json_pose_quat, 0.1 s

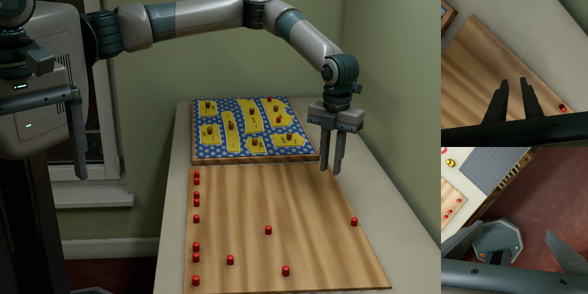R 433 -302 331, 0 0 -100, -38 -93 0, 128. L 639 423 79, -1 0 -100, 99 -11 -1, 24. Base. Camera 982 -707 677, -46 78 -42, 86 50 -2
{"right": {"position": [0.433, -0.302, 0.331], "rotation": [0.001, 0.981, -0.193, 0.001], "gripper": 0.128}, "left": {"position": [0.639, 0.423, 0.079], "rotation": [0.004, -0.743, -0.669, 0.003], "gripper": 0.024}, "base": [0.000, 0.000, 0.000]}

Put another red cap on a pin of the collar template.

{"right": {"position": [0.433, -0.303, 0.330], "rotation": [0.001, 0.981, -0.193, 0.000]}, "left": {"position": [0.700, 0.355, 0.076], "rotation": [0.000, -0.761, -0.649, 0.000]}}
